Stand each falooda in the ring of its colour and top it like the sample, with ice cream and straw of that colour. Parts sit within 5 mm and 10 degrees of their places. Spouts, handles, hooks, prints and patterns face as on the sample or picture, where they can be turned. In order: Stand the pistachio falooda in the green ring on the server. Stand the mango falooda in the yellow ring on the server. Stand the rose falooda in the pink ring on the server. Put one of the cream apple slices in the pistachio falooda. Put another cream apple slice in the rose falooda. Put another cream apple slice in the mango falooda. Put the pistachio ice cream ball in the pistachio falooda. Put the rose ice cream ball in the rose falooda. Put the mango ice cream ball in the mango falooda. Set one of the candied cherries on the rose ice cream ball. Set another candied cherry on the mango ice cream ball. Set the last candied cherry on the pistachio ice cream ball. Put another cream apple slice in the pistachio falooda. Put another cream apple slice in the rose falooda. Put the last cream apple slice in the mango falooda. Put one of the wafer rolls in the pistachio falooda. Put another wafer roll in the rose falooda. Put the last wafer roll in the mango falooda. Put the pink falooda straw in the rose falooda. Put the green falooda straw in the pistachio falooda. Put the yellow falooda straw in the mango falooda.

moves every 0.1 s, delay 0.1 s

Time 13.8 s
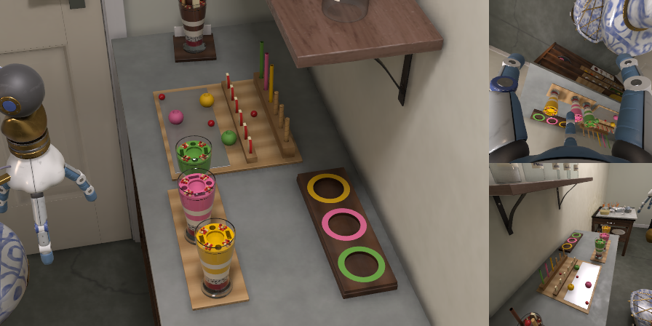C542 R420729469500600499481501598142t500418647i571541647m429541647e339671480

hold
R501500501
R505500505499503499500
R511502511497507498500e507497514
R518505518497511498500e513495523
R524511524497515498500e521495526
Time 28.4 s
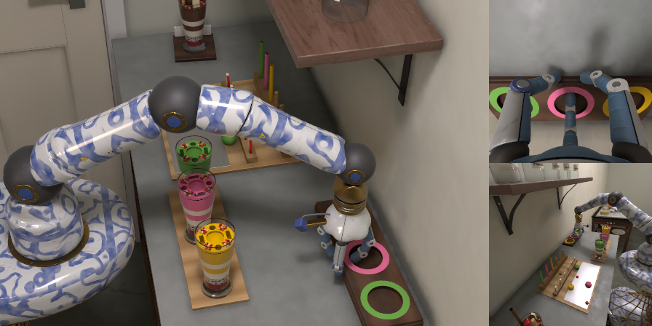C542 R547796507500600499530501595034t500474647i522513647m478513647e471706514

Rt500505500i496498500m505497500
Rt500505498i494497498m507496497
Rt500511495i487493494m515492493
Rt500513493i484490491m519489490
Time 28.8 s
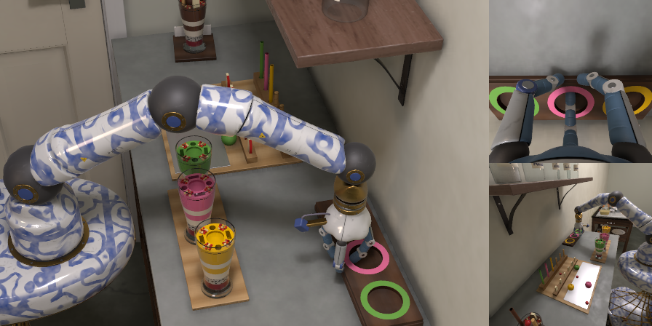C542 R547796507500600499530501596025t500481646i517510646m480511647e471706514

Rt500510495i488494493m516491492
Rt500506498i492498497
Ri495501499m515491493
Rt500503499m514491493
Rt500502499i497502499m512492494
R495502501t500501500i498504500m511493495
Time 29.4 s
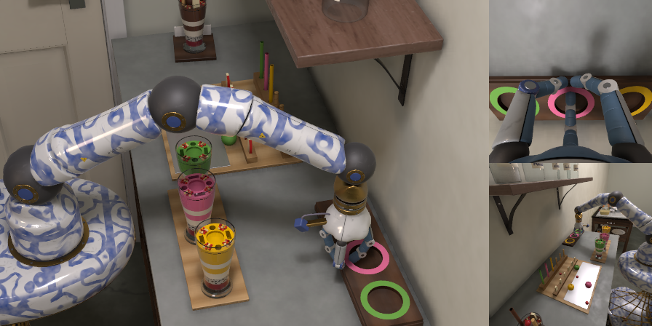C542 R547796507500600499530501595015t500487644i511502643m481511646e471706514

R491502502t500500501i499504501m510494496
R485502502i500503501m510494496
R480502503t500499500m510495496
R476502503t500498500i501503501m509496497
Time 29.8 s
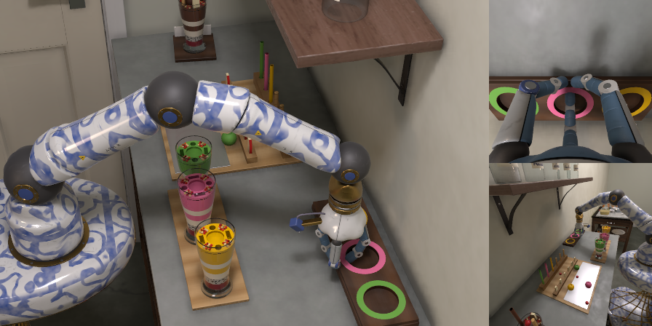C542 R544796508501600499530501595016t500487644i510504643m479511647e469703514

R474502503t500498501i503504502m508497498
R473502504i502503501m509497497
R473502504t500501500i499501500m511496496
R473502504
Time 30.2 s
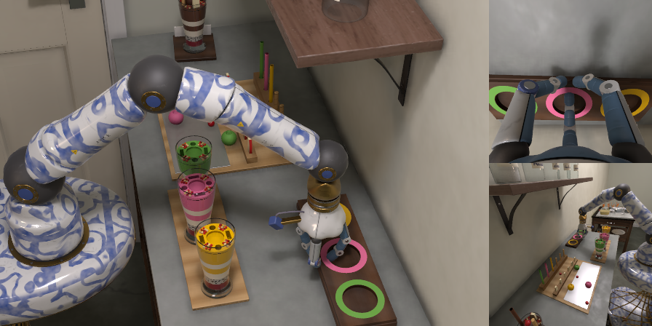C542 R535796509501600499530500595019t500485645i512506644m478510647e462695515

R473502503t500501499i499500499
R473502503
R473502504
R475502504t500502499i498499499m513495495
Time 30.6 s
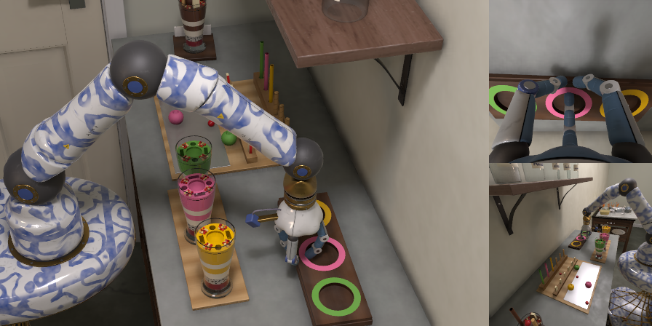C542 R525796510501600499530500595018t500485644i511506644m478510647e455689515

R478502503t500503498i496498498m515494494
R485502501t500504499i495497498m516494494
R490502501t500504499
Ri495498498m517493493
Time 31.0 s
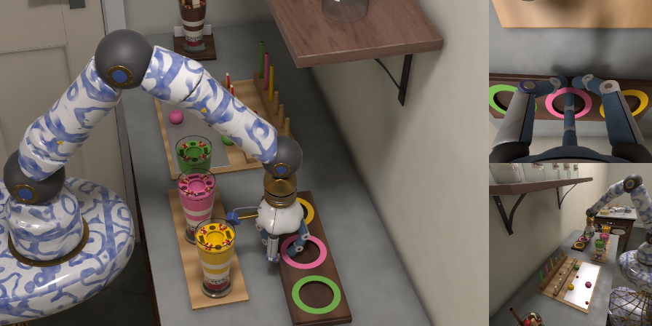C542 R516796512501600499530500595017t500486643i510505643m478510647e450685516

Ri497500499m516494494
Rt500501500i499501500m514495495
Rt500499500i500502501m513496496
Ri501503501m511496496
Rt500498501i502503502m510497497
Rt500498501i503503501
Rt500490503i510507503m502502499
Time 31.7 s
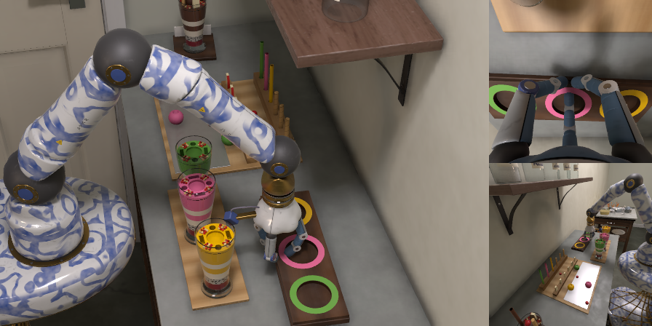C542 R515796512501600499530500595017t500486644i510505643m478510647e450684516

R498500500t500479504i523514504m488510501
R498497500t500467502i531518502m478516500
R499494500t500473501i527515501m477516500
R500490500t500481499m484510499
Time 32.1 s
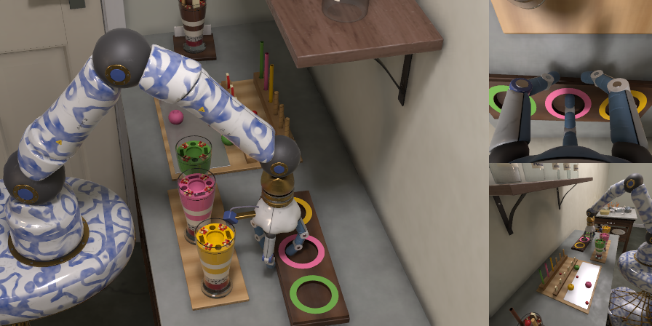C542 R515796512500600499530500595052t500467648i529517647m469517647e450684516

R501489500m493504499
R501493500
Ri501501500
R500499500
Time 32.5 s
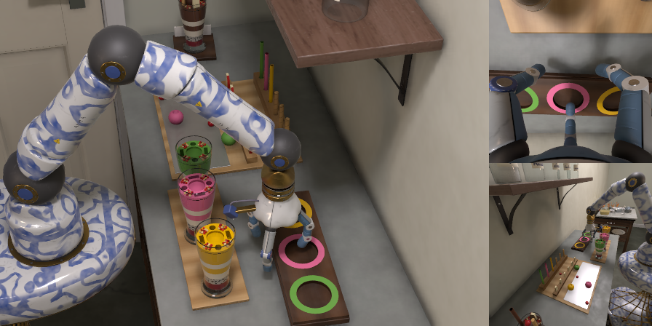C542 R515792512500600499530501595088t500448647i545526647m454526647e448683516

hold
R500499500
R499493502
R496485506
R491476514500501500500
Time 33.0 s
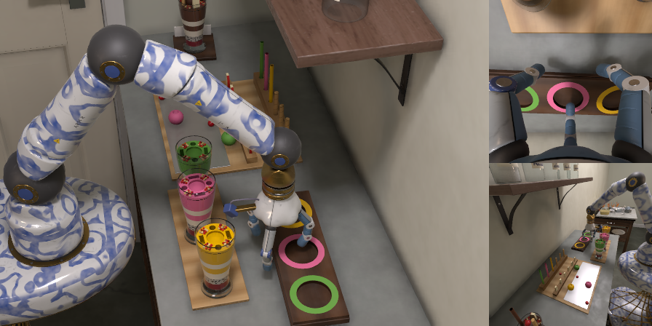C542 R515791512500600499530501595089t500448647i545526647m454526646e447683516

R487467521500503500500
R482459526500506500500
R479454529500508500500
R477452532500509501500
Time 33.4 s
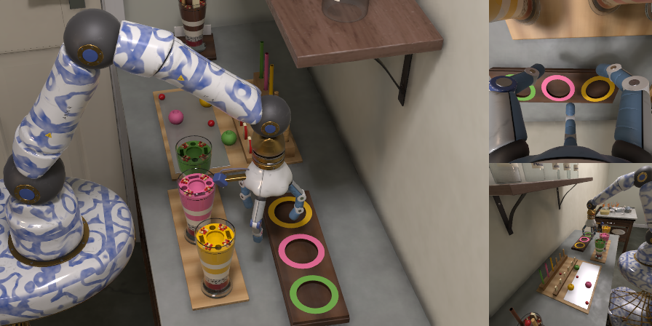C542 R509777521501600499534500594089t500448647i545526647m454526646e436676520

R475454533500510501500
R471459535500510501500
R466467537500510501500
R459482536500509501500
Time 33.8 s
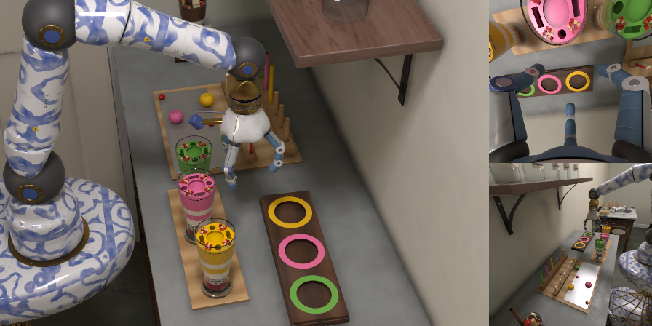C542 R498757535501600499548500588089t500448647i545526647m454526646e420671524

R454495533501508501500
R457505526501506501500
R466510519
R480512511500501501500
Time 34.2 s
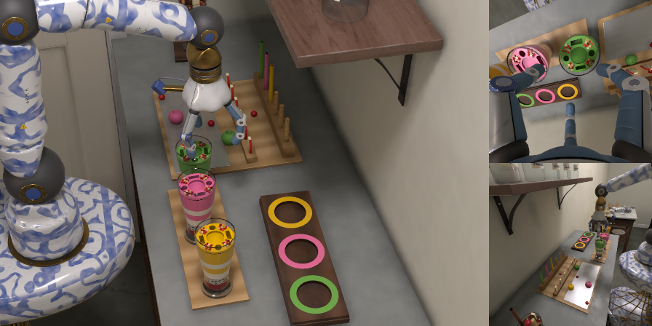C542 R482753548502600500557500582089t500448647i545526647m454526646e405669524

R490511505
R496508501
hold
R500501500
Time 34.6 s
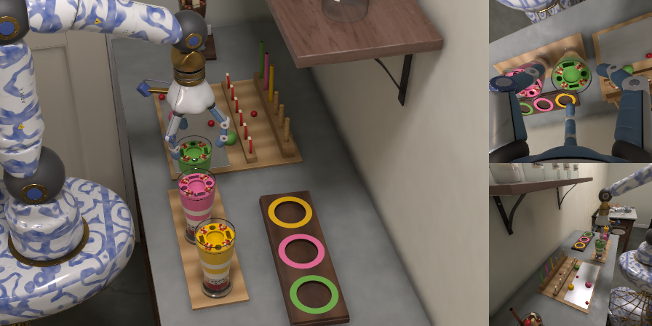C542 R474758553501600499559500581089t500448647i545526647m454526646e402669524

hold
hold
hold
R501508500i499500500m501499500
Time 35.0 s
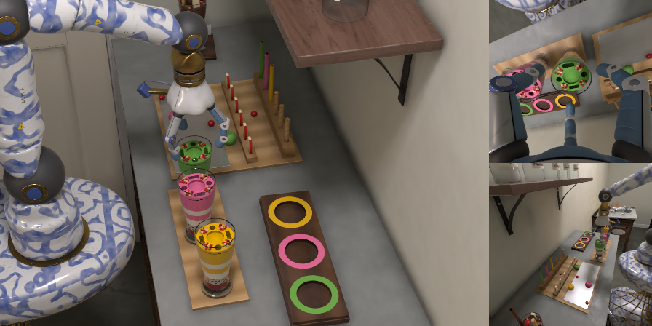C542 R474758553501600500559500581089t500448647i545526647m454526646e402669524

R501516501t500506499i492495499m509495499
R501517501500501500500t500502500i498499500m502499500
R500513500t500505500i494497500m506497500
R499508500t500500501i501501500m499501500
